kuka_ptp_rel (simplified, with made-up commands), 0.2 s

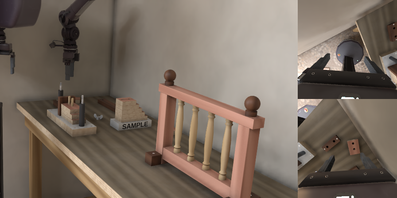R joints 92 12 -126 76 -56 10 -126, 518 -83 137, -1 -1 -100, 98 21 -1, 82. L joints -32 2 -12 136 -18 -105 42, 272 145 179, 0 -1 -100, 24 -97 1, 110. Torso joints 859. Base. Camera -1323 -876 540, 95 20 -24, 22 -97 7

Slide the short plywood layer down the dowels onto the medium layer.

R: PTP_REL {A1 -5.40, A2 -4.95, A3 -3.47, A4 -10.85, A5 4.33, A6 2.46, A7 -8.24}
R: GRIP(84.9)
L: PTP_REL {A1 -0.09, A2 0.08, A3 -0.05, A4 0.06, A5 -0.02, A6 0.06, A7 0.10}
